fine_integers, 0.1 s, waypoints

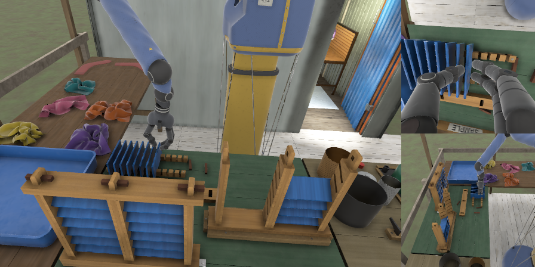R 590 -509 914, 0 -14 -99, 0 99 -14, 14, tips 0 -19 176, 15 17 178, -15 17 178. Base. Camera 1442 -305 1613, -81 -2 -59, -5 100 4
59032,-50886,91369,24,-31293,2248,1393,0,-1894,17627,1517,1748,17800,-1517,1748,17776,0,0,0

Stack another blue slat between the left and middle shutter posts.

58981,-50987,90371,47,-31336,2281,1395,0,-1898,17623,1517,1733,17791,-1517,1731,17771,-2,-2,0
